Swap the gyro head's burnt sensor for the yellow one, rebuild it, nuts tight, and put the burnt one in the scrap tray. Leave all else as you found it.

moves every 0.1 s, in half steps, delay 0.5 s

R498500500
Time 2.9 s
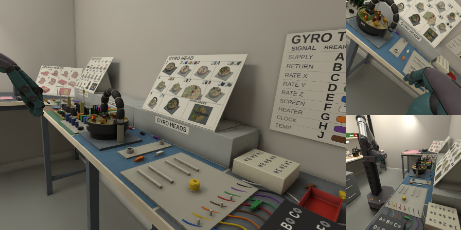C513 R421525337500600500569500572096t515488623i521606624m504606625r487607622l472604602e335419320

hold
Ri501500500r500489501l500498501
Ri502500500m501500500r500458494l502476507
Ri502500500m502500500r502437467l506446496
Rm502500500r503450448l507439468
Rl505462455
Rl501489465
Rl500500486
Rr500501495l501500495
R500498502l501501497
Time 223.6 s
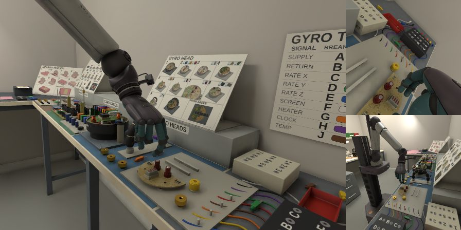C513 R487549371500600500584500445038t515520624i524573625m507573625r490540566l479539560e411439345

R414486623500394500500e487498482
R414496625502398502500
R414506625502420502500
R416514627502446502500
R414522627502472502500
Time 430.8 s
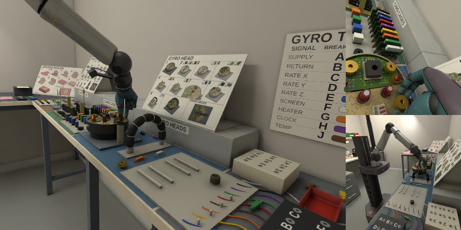C513 R452549444500600500499500600030t515525624i524569625m506570625r490540561l479539555e393447382

R500480496r500500502
R500466496r500500502l500500501
R500468496
hold
R500494498
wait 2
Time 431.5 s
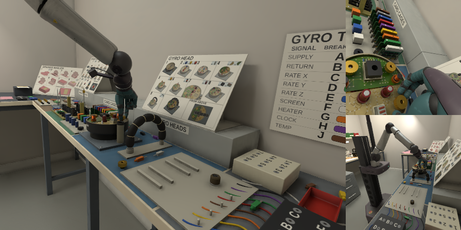C513 R452549444499600500499500600030t515524624i524569625m506570625r490540565l479539559e393447382

R502484498500460498500t500504500i500496500m500496500e520512511
R502472498500418498500e549526521
R504474498500386498500i500495500e573544530
R504486496500376500500t500503500i500495500m500496500e583558538
R502496496498374502500t499503500i500495500e581568544
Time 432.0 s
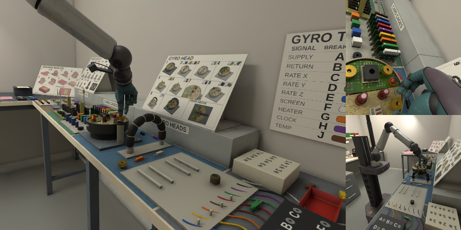C513 R452545444499600500499500600030t515524624i524569625m506570625r490540566l478539559e392446380

R500498498498374502500t499503500i500495500m500496500
R500504500498376502500t500503500i500495500m500496500
R500512500500376502500t500504500i500496500m500496500e553588550
R500524498500376502500i500497500m500496500e540592555
R498532500498390502500t500504500m500496500e531580543
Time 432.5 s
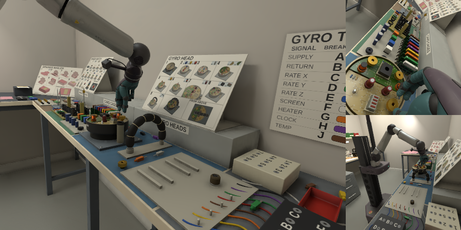C513 R453541444501600500438501578019t516529624i524563625m506564625r490540566l478539559e401451384

R498526498498462502500t500501500m500501500e524532509
R500518496500544500500t501509497i499495498m500497498r500500499l501500499e509478478
R502510494500606500500t502518494i498491497m500492497r500500497l501500497e491440456
R502510494500630500500t503523490i498489495m500488495e471424451
R504508496500638500500t502519491i498490496r500500497l501500497e455420451
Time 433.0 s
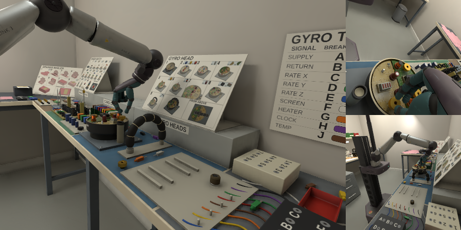C513 R453544444501600500400501496008t515534624i524557625m506558625r490540566l478539559e414468394

R502508498502638500500t501510496i499494498m499496499r500500497l501501497e439420452
R502508498502638498500t500501500i499499500m499501501r500500497e427424454
R502508496500638498500t499491503i501506502m500505503r500501504l499501503e417430456
R502508496500638500500r500501504e411438461
R500508494500638500500i501507503e407450467
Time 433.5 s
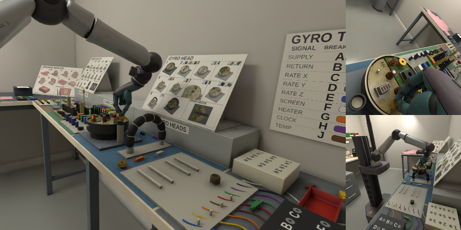C513 R452546444500600499407500538000t516546621i523552624m506551622r490540563l479539557e414464390

R498508494500630500500t500493502i501507502m500503501r500500502e405464479
R498510492500624500500i501507502m500504501l500499501e402480497
R496512494500616500500t501494502i501508502m500503501e395502523
R496512494500610500500t501495502i501505502m500502501l501499501e376530554
R496514494498604500500t502502499i500500501m500498499r500500499l501500499e350568584
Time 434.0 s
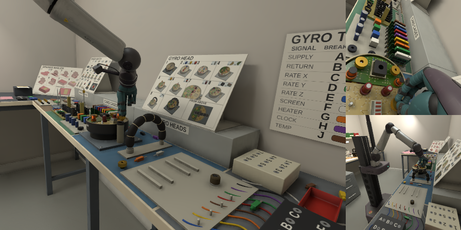C513 R452546444500600500483500599000t514541622i523552624m506554624r490541565l478540558e399448381

R496514496498604500500t502509497i499496499m500494498r500500497l501500497e333612609
R496514496498604498500t502512495i499495498m500493497e335652617
R496512496498608498500t501509496r500500497l501500497e357682612
R496510496498616498500t500493503i501505502m500504502r500500502l500500502e397698601
R498510496498626500500t500493503i501506503e449690588
